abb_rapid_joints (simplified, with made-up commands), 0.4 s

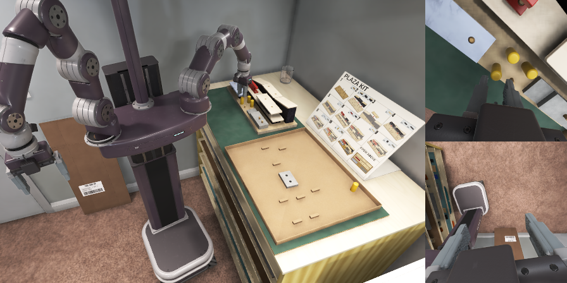R joints 44 -4 9 128 0 47 -44, 246 -369 352, 0 0 -100, 0 -100 0, 94. L joints 123 56 22 60 0 41 -15, -215 612 106, 0 1 -100, 95 31 0, 28. Torso joints 944. Base. Camera 896 -166 919, -67 34 -66, 47 88 -2
T_ROB_R: MoveAbsJ [44.1,-3.7,9.4,127.6,0.0,46.6,-44.1], v10, fine, tool0;
T_ROB_R: g_MoveTo 94.0;
T_ROB_L: MoveAbsJ [123.0,56.1,22.4,59.6,0.2,41.4,-15.2], v10, fine, tool0;
T_ROB_L: g_MoveTo 28.1;
Set_torso [944.3];
Set_base [0.0,0.0,0.0];

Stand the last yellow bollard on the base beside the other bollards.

T_ROB_L: MoveAbsJ [123.0,53.7,22.1,60.8,0.1,43.2,-15.1], v50, fine, tool0;
Set_base [-0.1,0.0,0.0];
